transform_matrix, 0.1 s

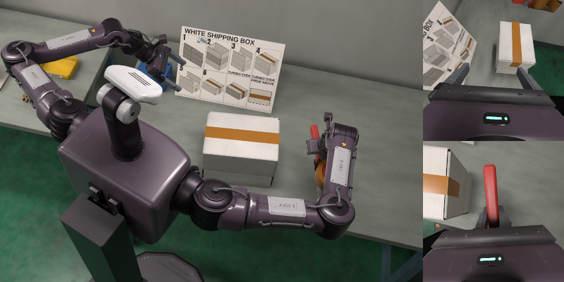R 595 -340 239, 35 24 -91, 61 -79 3, 22. L 526 183 359, 33 -66 -67, -89 -45 0, 109. Base. Camera -366 -473 1639, 47 27 -84, 54 -84 3
right matrix: 0.709 0.614 0.346 0.595 0.566 -0.789 0.240 -0.340 0.420 0.026 -0.907 0.239; gripper: 0.022
left matrix: 0.301 -0.893 0.334 0.526 -0.597 -0.449 -0.664 0.183 0.744 0.000 -0.669 0.359; gripper: 0.109
base: 0.000 0.000 0.000

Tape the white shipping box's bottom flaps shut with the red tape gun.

right matrix: 0.777 0.559 0.289 0.597 0.530 -0.829 0.181 -0.349 0.341 0.013 -0.940 0.195; gripper: 0.000
left matrix: 0.300 -0.893 0.335 0.525 -0.596 -0.449 -0.666 0.183 0.745 0.000 -0.667 0.359
